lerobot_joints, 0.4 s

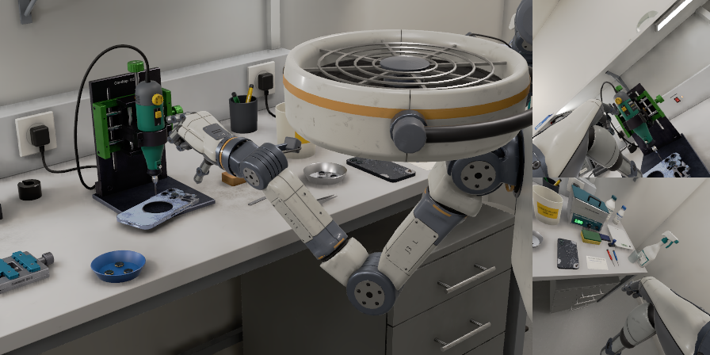R joints 112 5 -86 93 -105 93 -93, 434 86 163, 0 0 -100, 100 0 0, 96, tips 15 -12 123, 21 106 124, 4 106 125, -13 107 122, -28 104 102. L joints 9 26 71 110 30 -49 -19, 310 664 146, 52 62 -58, -36 -46 -82, 71, tips 15 12 123, 16 -106 124, 6 -43 75, -10 -40 66, -22 -39 59. Torso joints 428. Camera -1162 350 691, 92 11 -37, 11 -99 -2
{"right_j1.pos": 112.2, "right_j2.pos": 4.8, "right_j3.pos": -86.3, "right_j4.pos": 93.0, "right_j5.pos": -104.6, "right_j6.pos": 93.1, "right_j7.pos": -92.7, "right_grip.pos": 100, "right_thumb_x.pos": 14.9, "right_thumb_y.pos": -12.0, "right_thumb_z.pos": 123.1, "right_index_x.pos": 21.1, "right_index_y.pos": 105.6, "right_index_z.pos": 124.2, "right_middle_x.pos": 3.9, "right_middle_y.pos": 106.3, "right_middle_z.pos": 125.3, "right_ring_x.pos": -12.6, "right_ring_y.pos": 106.7, "right_ring_z.pos": 121.6, "right_little_x.pos": -28.2, "right_little_y.pos": 104.3, "right_little_z.pos": 102.2, "left_j1.pos": 8.9, "left_j2.pos": 25.8, "left_j3.pos": 70.8, "left_j4.pos": 109.6, "left_j5.pos": 29.9, "left_j6.pos": -49.2, "left_j7.pos": -19.3, "left_grip.pos": 74, "left_thumb_x.pos": 15.3, "left_thumb_y.pos": 12.0, "left_thumb_z.pos": 123.1, "left_index_x.pos": 15.6, "left_index_y.pos": -105.7, "left_index_z.pos": 123.6, "left_middle_x.pos": 5.8, "left_middle_y.pos": -43.1, "left_middle_z.pos": 74.8, "left_ring_x.pos": -10.0, "left_ring_y.pos": -40.4, "left_ring_z.pos": 66.0, "left_little_x.pos": -21.7, "left_little_y.pos": -39.0, "left_little_z.pos": 59.4, "t1.pos": 428.2}

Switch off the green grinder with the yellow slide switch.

{"right_j1.pos": 112.2, "right_j2.pos": 4.8, "right_j3.pos": -86.3, "right_j4.pos": 93.0, "right_j5.pos": -104.6, "right_j6.pos": 93.1, "right_j7.pos": -92.7, "right_grip.pos": 100, "right_thumb_x.pos": 14.9, "right_thumb_y.pos": -12.0, "right_thumb_z.pos": 123.1, "right_index_x.pos": 21.1, "right_index_y.pos": 105.6, "right_index_z.pos": 124.3, "right_middle_x.pos": 3.9, "right_middle_y.pos": 106.3, "right_middle_z.pos": 125.3, "right_ring_x.pos": -12.6, "right_ring_y.pos": 106.7, "right_ring_z.pos": 121.6, "right_little_x.pos": -28.2, "right_little_y.pos": 104.3, "right_little_z.pos": 102.2, "left_j1.pos": 13.8, "left_j2.pos": 31.0, "left_j3.pos": 66.2, "left_j4.pos": 101.7, "left_j5.pos": 26.5, "left_j6.pos": -47.0, "left_j7.pos": -18.3, "left_grip.pos": 74, "left_thumb_x.pos": 15.4, "left_thumb_y.pos": 12.1, "left_thumb_z.pos": 123.4, "left_index_x.pos": 16.2, "left_index_y.pos": -106.0, "left_index_z.pos": 124.2, "left_middle_x.pos": 5.8, "left_middle_y.pos": -43.1, "left_middle_z.pos": 74.7, "left_ring_x.pos": -10.1, "left_ring_y.pos": -40.4, "left_ring_z.pos": 66.2, "left_little_x.pos": -20.8, "left_little_y.pos": -39.1, "left_little_z.pos": 58.6, "t1.pos": 428.1}
